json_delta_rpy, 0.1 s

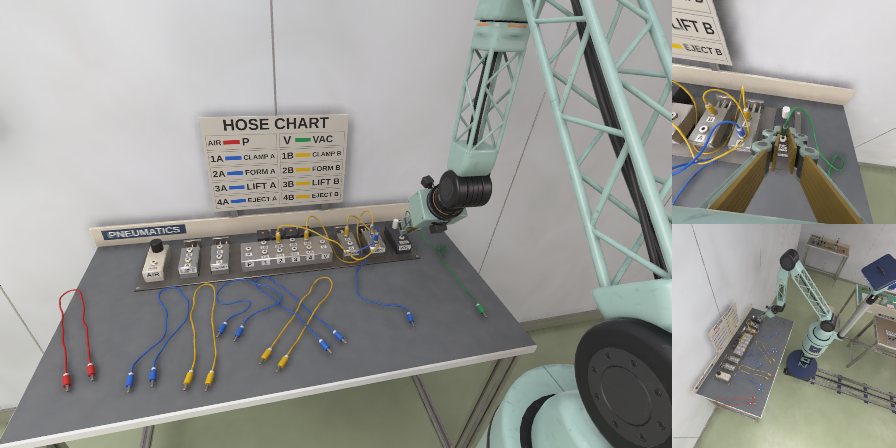R -34 -713 105, -2 -65 -76, -100 2 0, 12. Base. Camera 434 107 721, -23 -80 -56, -97 25 5

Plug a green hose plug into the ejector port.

{"arm": {"position": {"x": 0.0, "y": -0.3, "z": -3.6}, "grip": 0.00}}
